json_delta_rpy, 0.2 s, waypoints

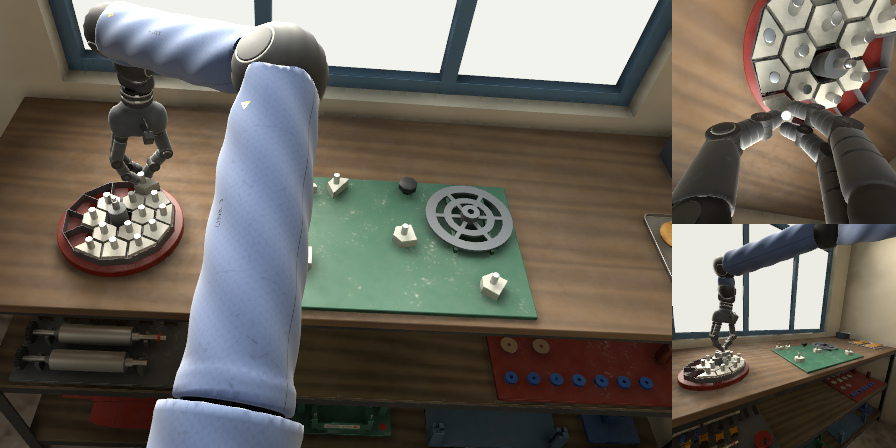R 890 115 90, -7 10 -99, -48 87 12, 0, tips 0 -13 176, 15 15 178, -15 5 176. Base. Camera -4 -320 986, 67 1 -74, 9 -99 7

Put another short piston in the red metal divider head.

{"arm": {"position": {"x": -0.2, "y": -0.3, "z": -6.3}, "thumb": {"thumb_x": 0.0, "thumb_y": 5.4, "thumb_z": -2.3}, "index": {"index_x": 0.0, "index_y": -9.0, "index_z": -3.0}, "middle": {"middle_x": 0.0, "middle_y": -0.1, "middle_z": 0.0}}}
